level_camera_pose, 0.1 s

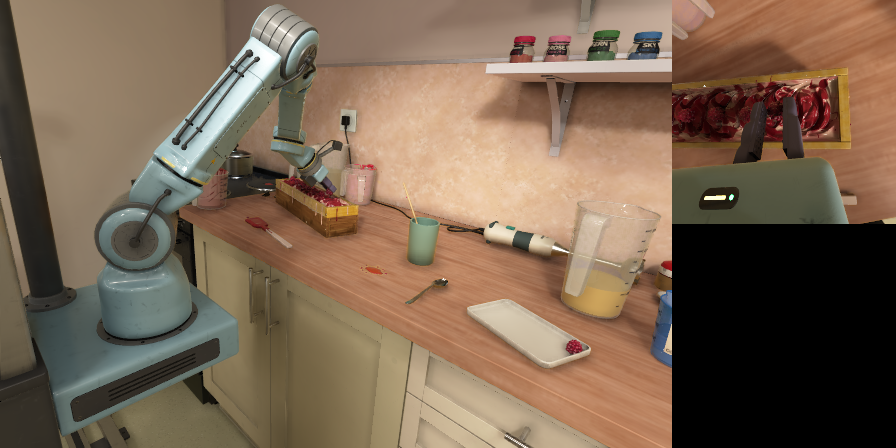R -1 236 1067, 60 69 41, 57 -1 -82, 20. Base. Camera 1269, 2 31 95, 100 -5 0
R500559517560569541557499418020 B500500500

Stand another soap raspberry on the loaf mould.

R500562517560569541557499418015
